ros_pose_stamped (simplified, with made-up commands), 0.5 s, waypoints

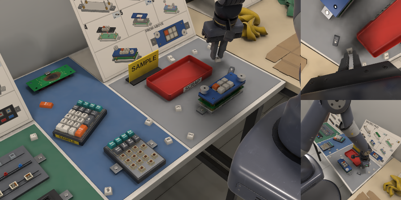R 443 -243 848, 10 -6 -99, 54 84 1, 14. Base. Camera -10 604 1477, 49 -57 -66, -76 -65 0
pose: {position: {x: 0.4433, y: -0.2431, z: 0.8476}, orientation: {x: 0.282, y: 0.958, z: -0.015, w: 0.059}}
gripper: {position: 0.0143}
base: {forward: 0.0000, left: 0.0000, turn_left: 0.000}

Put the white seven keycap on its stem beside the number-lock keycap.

pose: {position: {x: 0.4367, y: -0.1431, z: 0.8699}, orientation: {x: -0.062, y: 0.996, z: 0.003, w: 0.060}}
gripper: {position: 0.0108}
